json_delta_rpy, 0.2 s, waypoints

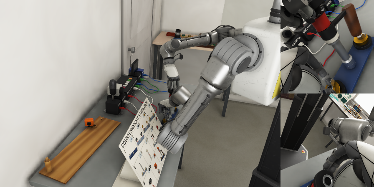R 518 -6 1011, 1 1 -100, -87 49 0, 56, tips 13 14 134, 25 87 136, 7 87 136, -11 43 71. L 486 63 871, 0 -1 -100, -100 6 0, 2, tips 16 -37 135, 20 -62 136, 7 -48 68, -11 -46 60. Base. Camera -338 1028 1703, 65 -59 -48, -66 -75 3

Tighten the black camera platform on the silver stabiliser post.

{"right": {"position": {"x": 1.1, "y": 0.3, "z": 0.1}, "rotation": {"roll": -0.6, "pitch": 0.4, "yaw": 28.0}, "grip": 0.55, "thumb": {"thumb_x": -0.3, "thumb_y": 0.2, "thumb_z": 0.0}, "index": {"index_x": 0.0, "index_y": 0.1, "index_z": 0.0}, "middle": {"middle_x": 0.0, "middle_y": -0.1, "middle_z": 0.0}, "ring": {"ring_x": 0.0, "ring_y": 0.0, "ring_z": 0.1}}, "left": {"position": {"x": -0.4, "y": 1.2, "z": -9.8}, "rotation": {"roll": 0.2, "pitch": -0.1, "yaw": 0.1}, "grip": 0.00, "thumb": {"thumb_x": 3.0, "thumb_y": -23.1, "thumb_z": -8.0}, "index": {"index_x": 0.6, "index_y": 18.8, "index_z": -8.0}, "middle": {"middle_x": 0.0, "middle_y": 0.1, "middle_z": 0.0}, "ring": {"ring_x": 0.0, "ring_y": 0.2, "ring_z": 0.3}}, "base": {"forward": 0.0, "left": -0.1, "turn_left": 0.0}}
